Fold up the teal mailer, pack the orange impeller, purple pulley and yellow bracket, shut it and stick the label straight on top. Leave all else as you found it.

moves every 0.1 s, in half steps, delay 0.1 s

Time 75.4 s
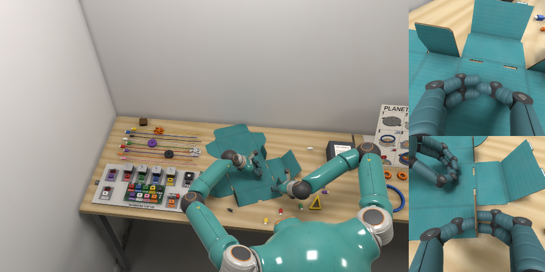C549 R571840468485579560597500524000t500492629i512507630m488507630e647775461 L549847498563574524537499407000t500507628i512498630m488499627e474793421

R496488518464498495500
R494490519464498495500
R493492520464498495500
R494492522464498495500
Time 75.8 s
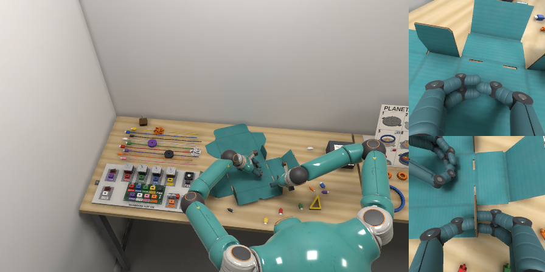C549 R570838471488592536597503525000t500492629i512507630m488507630e649768460 L549847498563574525537499407000t500507628i512498630m488499627e474793421

R492492523463498498500
R492494523463498498500
R492496523462500496500
R491498524464500495500e473502508
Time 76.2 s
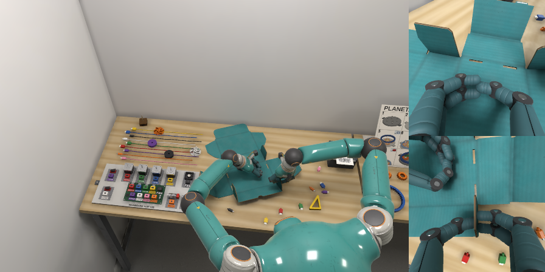C549 R570836474491599510597507525000t500492629i512507630m488507630e647767461 L549847498563574525537499407000t500507628i512498630m488499627e474793421

R491500524465500497500e469506509
R491502524463500498500
R491506527463500498500
R489508531464500499500
